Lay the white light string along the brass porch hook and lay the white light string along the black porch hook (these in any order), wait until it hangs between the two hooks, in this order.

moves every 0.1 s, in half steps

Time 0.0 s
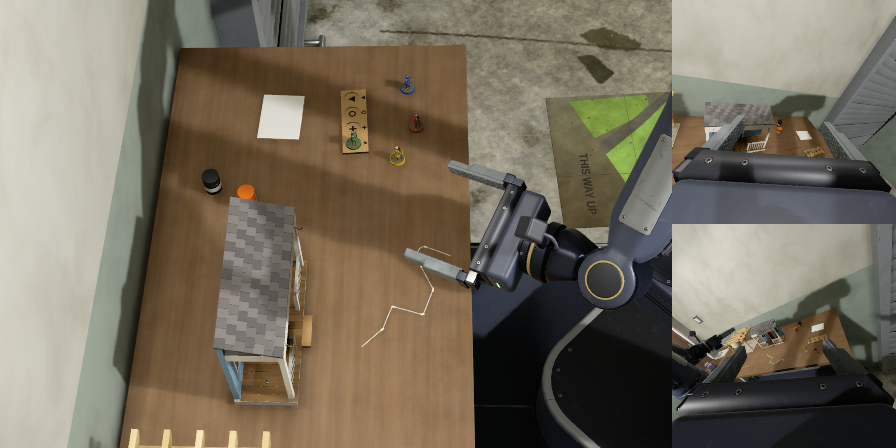C559 R605761529406524474485540590110e723730502 L517779421416518551546475585110e599714436

R500500500500500500460 L500500500500500500460
R491508491502500500460 L500504498498502500460
R475522476504498498460 L502514494496504498460
R458538461506498496500 L501524488494506498500
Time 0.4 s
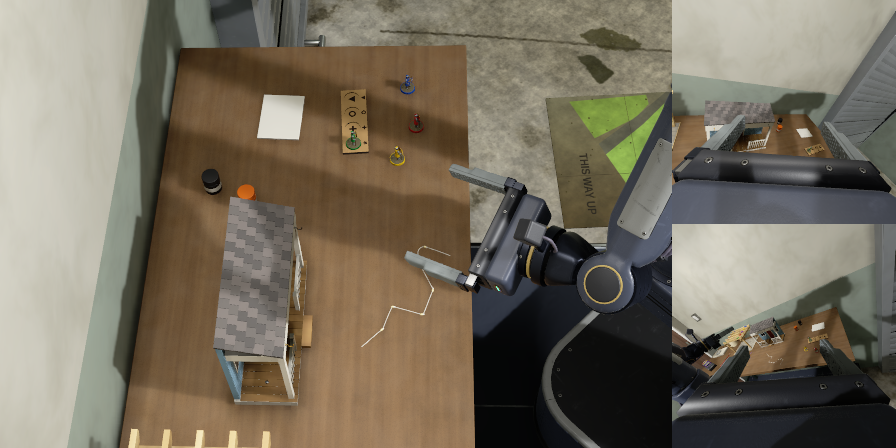C559 R602764526407525473484539591094e722729503 L518781420417520552548476585106e598714435

R443550448508496494460 L501532484492506498500
R436558440510496495460 L501536482492508498460
R434560440510496495460 L501538484490508497460
R437560442510498495464 L501538484490508495460
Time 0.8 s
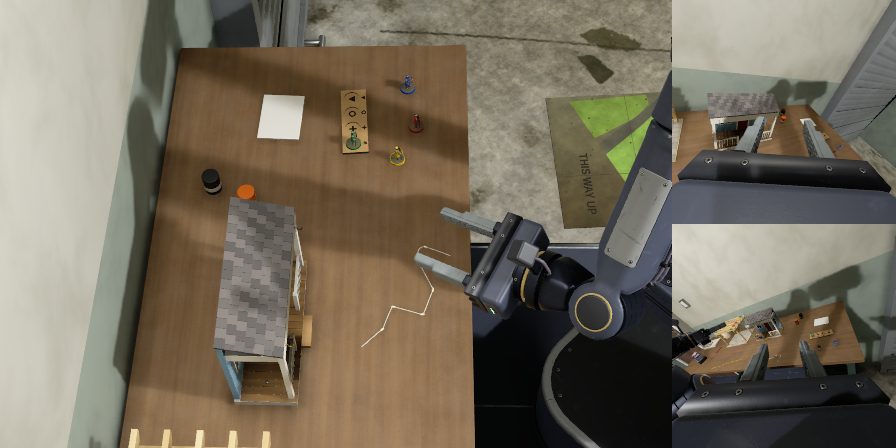C559 R588776514409530473483533593037e712724513 L518789417420525555552481583048e591714428

R437560442510498495500 L503538486490508495473
R435562442510496495500 L503538486490510497500
R435562442510496495500 L501538486490510497500
R435564442510496495500 L501540488490508495500
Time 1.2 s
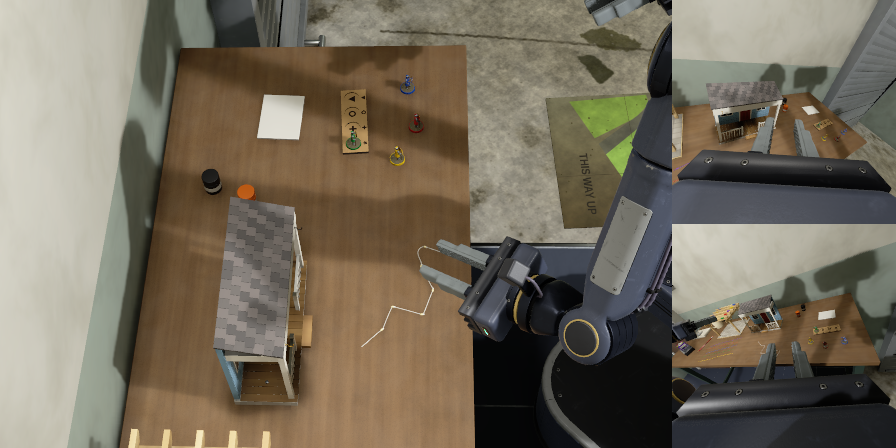C559 R574790501411537473482527595022e689718521 L518798413425531558557485581029e584716420

R437564444510498495500 L501540490490508495500
R435562444510498497500 L501540490492508498500
R435562444510496497500e371500454 L501540490492508498500
R435564446510496495500e376506426 L501540490490508495500
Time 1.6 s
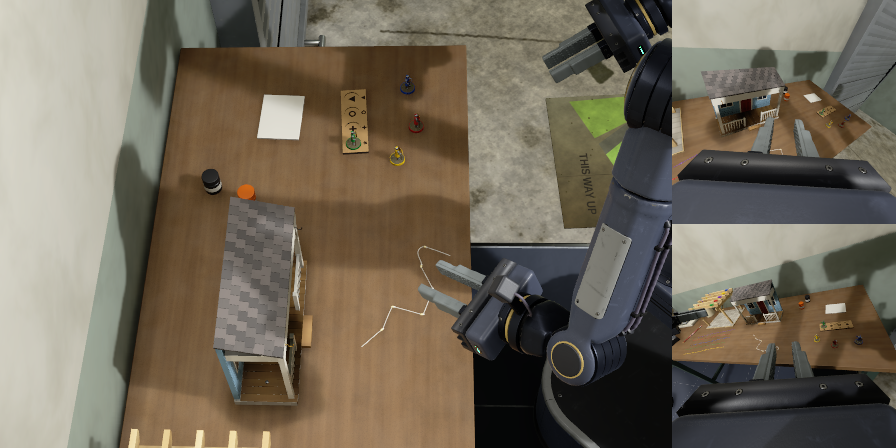C559 R560804489414542473480520596022e660717518 L517807411430537561562489578029e579719414

R437562448510496497500e388514405 L500538492490508495500
R439562448510496497500e398524392 L500538494490508497500
R439564448508498496500e411536384 L500540496490510497500
R439564448508498496500e421546381 L500540498490510497500
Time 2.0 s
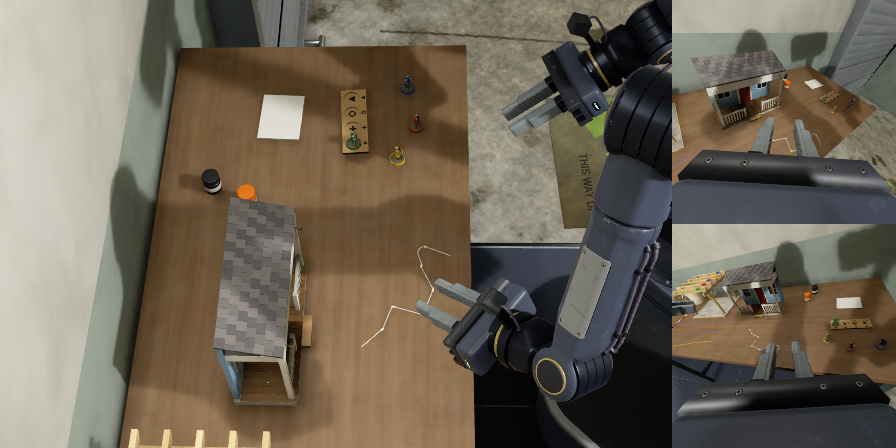C559 R546818477416548474478514597022e638722495 L517816410435543562567493574029e573722408

R441566450510496495500e431556386 L498538500490508495500
R439568450510496495500e438566392 L498538502490508495500
R441570452510496497500e443572408 L498540502490508497500
R443572454510496497500e449576419 L496540502490508497500
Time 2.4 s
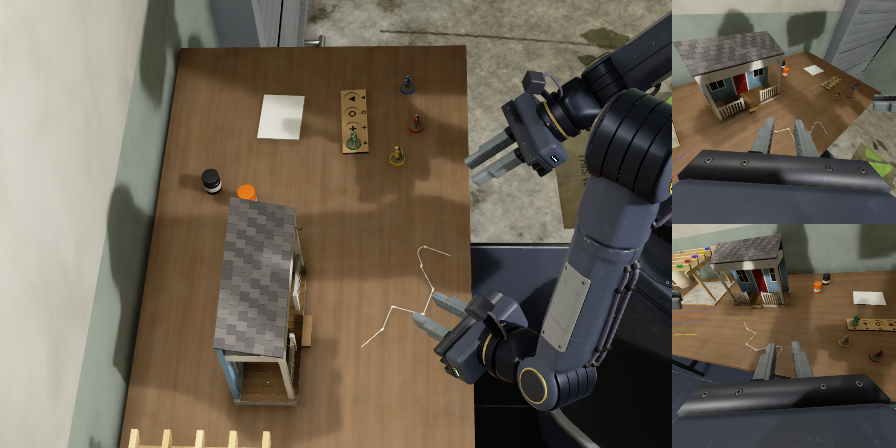C559 R533834467419553475475507597022e624735474 L516824410440549563571497570029e569725404

R441576456510498495500e452580429 L496540504490508497500
R446574463508498494500e455576451 L496538506492508498500
R454570471508498496500e460572464 L496534508492508498500
R463560480506498496500e470566466 L498526508492506498500
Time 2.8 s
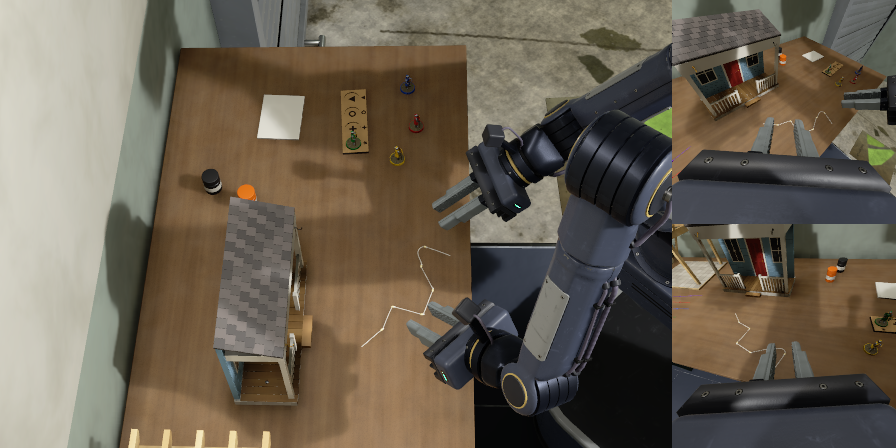C559 R522850459421558478474502596022e615751462 L514833411445554563575499566029e564728400

R473550486504498498500e478556473 L498520506494504498500
R484530493504498498500e485536485 L500512504496502498500
Re494514496
R502500500
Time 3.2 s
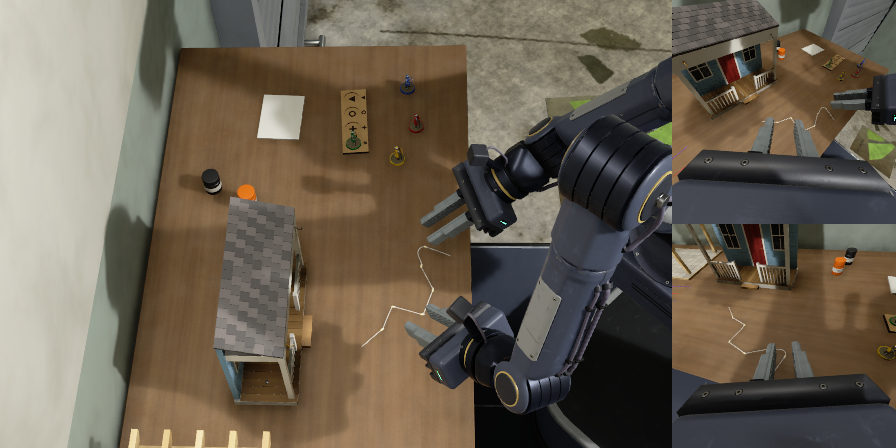C559 R519855458422559478473500596022e611759458 L514835412446556563576500565029e563729399

hold
R502498500
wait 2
R502496502 L504498500
hold
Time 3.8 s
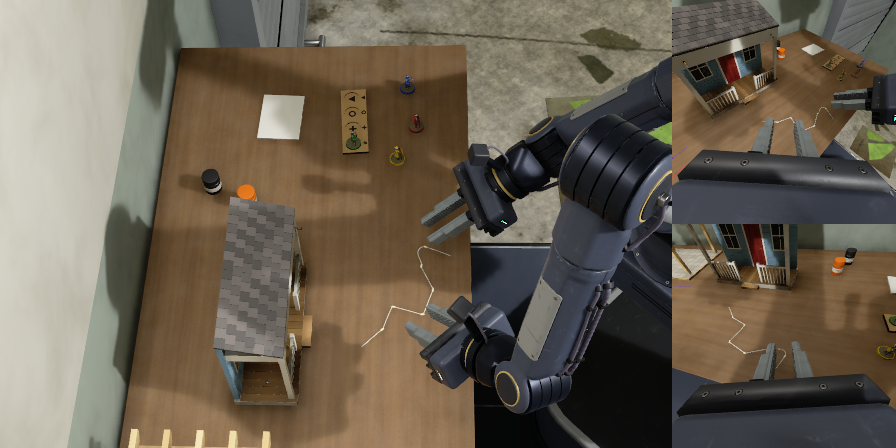C559 R519855458422559478473500596022e611759458 L514835412446556563576500565029e563729399

hold
R502502500500500500495
R496514498
R490528495
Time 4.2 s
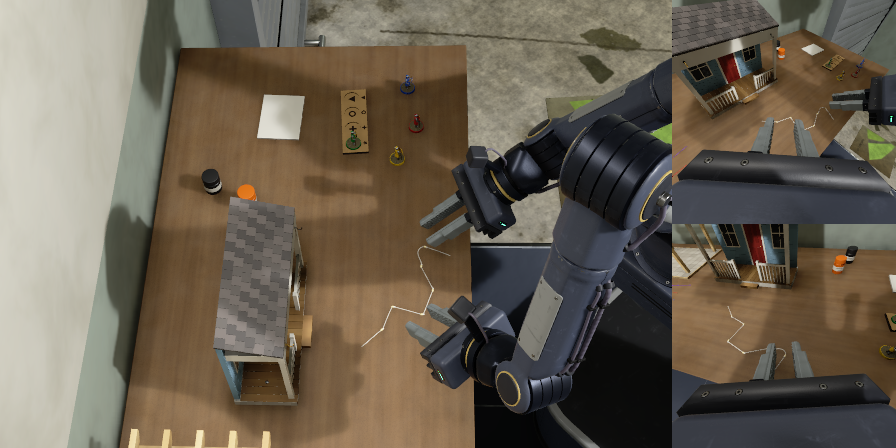C559 R518857458423559478473500596022e611760458 L514835412446556563576500565029e563729399

R488534495
R492530498
R498522500
R502512500
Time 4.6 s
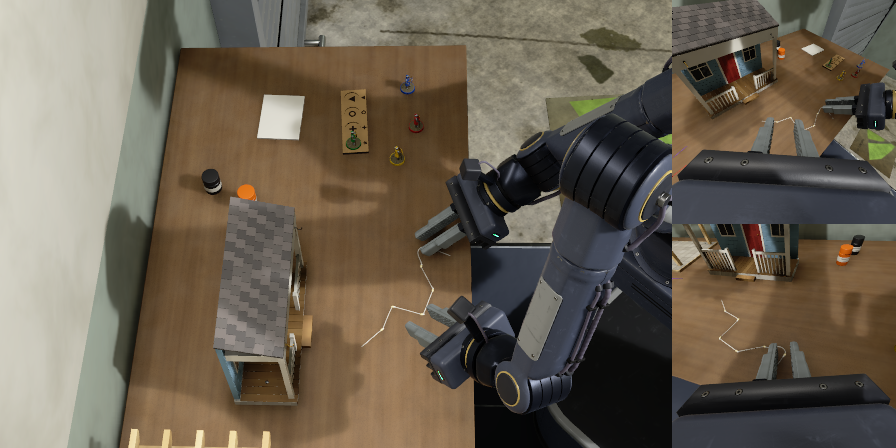C559 R516863457422559478473500596017e608766457 L514835412446556563576500565029e563729399

R502506500
hold
hold
R502502500500500500483
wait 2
